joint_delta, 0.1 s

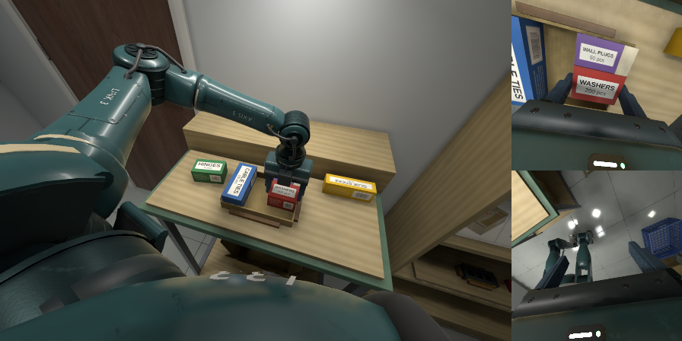R joints -9 110 30 133 -62 90 -130, 292 -297 271, 0 0 -100, 0 -100 0, 110. L joints 96 42 -112 107 -91 71 -100, 431 173 66, 0 0 -100, 26 -97 0, 78. Torso joints 401. Base. Head 34 46. Camera 97 45 510, 58 39 -71, 56 -83 0

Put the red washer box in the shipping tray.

L499500500499499499500515 B500500500 E499500
